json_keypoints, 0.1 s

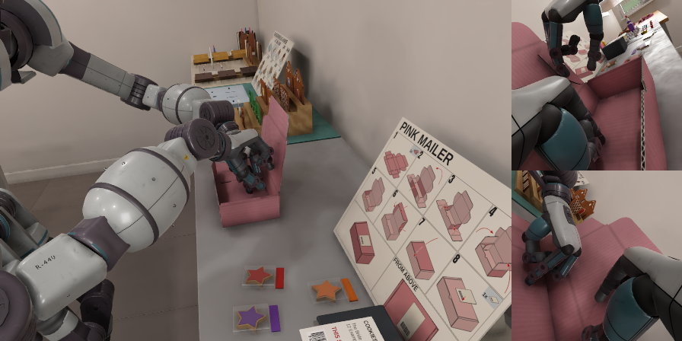R 633 -121 115, 50 8 -86, 51 78 37, 26, tips 22 26 154, 22 89 155, 9 55 93. L 603 -4 17, 13 -32 -94, -43 83 -35, 0, tips 30 -54 100, 26 -60 154, 8 -54 93. Base. Camera 518 -1003 571, 10 89 -45, 99 -15 -9
{"right": {"points": [572.8, -131.0, 218.5, 621.0, -138.8, 106.5, 644.3, -103.3, 123.4], "thumb": [21.6, 25.6, 153.6], "index": [22.2, 88.9, 154.9], "middle": [8.7, 54.6, 92.8]}, "left": {"points": [587.6, 34.6, 129.8, 599.0, 4.0, 13.9, 607.6, -12.7, 20.9], "thumb": [30.0, -53.8, 100.1], "index": [25.7, -60.3, 153.7], "middle": [8.2, -54.3, 93.4]}, "base": [0.0, 0.0, 0.000]}

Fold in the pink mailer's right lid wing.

{"right": {"points": [574.3, -132.7, 216.6, 621.4, -141.0, 104.0, 645.8, -104.2, 121.5], "thumb": [21.7, 25.7, 153.6], "index": [21.6, 92.6, 155.4], "middle": [8.7, 54.6, 92.7]}, "left": {"points": [590.0, 31.6, 113.2, 600.4, 3.2, -3.4, 609.1, -13.6, 3.2], "thumb": [29.9, -54.7, 100.7], "index": [23.7, -71.5, 155.6], "middle": [8.1, -54.3, 93.2]}, "base": [0.1, -0.1, 0.000]}
